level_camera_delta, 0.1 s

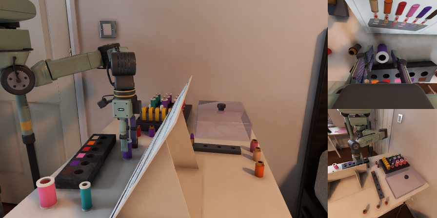R -118 321 720, 0 100 0, -14 0 -99, 47. Base. Camera 377, 0 28 96, 100 1 0

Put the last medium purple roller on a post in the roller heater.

R500501500500500500475 B500500500
